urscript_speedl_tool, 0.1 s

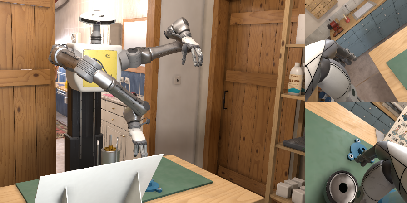R -39 540 1537, -1 100 0, 33 0 -94, 104, tips 9 -10 133, 26 113 135, 7 113 136, -11 43 71. L 203 73 1780, 0 100 0, -56 0 83, 104, tips 9 10 133, 25 -112 135, 7 -113 135, -11 -113 131. Base. Camera 626, 1 16 99, 100 -4 0

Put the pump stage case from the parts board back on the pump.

speedl(in_tool([-0.003, -0.002, 0.010, 0.00, 0.00, 0.00]), a=5) # right
rq_move(1) # right
set_thumb([0.000, 0.000, 0.000]) # right
set_index([0.000, 0.000, 0.000]) # right
set_middle([0.000, 0.000, 0.000]) # right
set_ring([0.000, 0.000, 0.000]) # right
speedl(in_tool([0.000, 0.000, 0.000, 0.00, 0.00, 0.00]), a=5) # left
rq_move(0) # left
set_thumb([0.000, 0.000, 0.000]) # left
set_index([0.000, 0.000, 0.000]) # left
set_middle([0.000, 0.000, 0.000]) # left
set_ring([0.000, 0.000, 0.000]) # left
set_base([0.000, 0.000, 0.00])
